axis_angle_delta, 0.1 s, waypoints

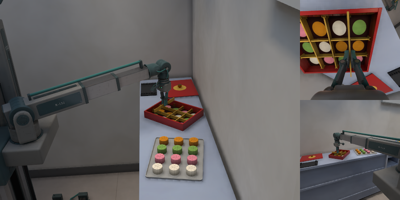R 755 330 72, 0 0 -100, -75 66 0, 3. Base. Camera 671 -1398 938, 0 90 -44, 100 -3 -6

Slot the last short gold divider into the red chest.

position: 0.0 0.0 -0.4; gripper: 0.0
base: 0.0 -0.1 0.0
